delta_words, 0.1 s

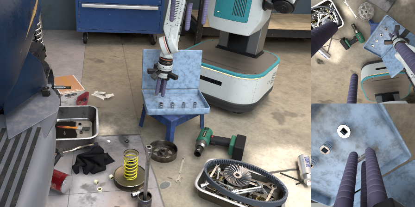R 72 675 1330, -7 100 1, -96 -7 -28, 18. L 133 273 1104, 0 100 0, -81 0 59, 116. Camera 862, 4 48 88, 100 -7 0

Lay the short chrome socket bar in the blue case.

R down 23 tipaway 0 close 6 L right 0
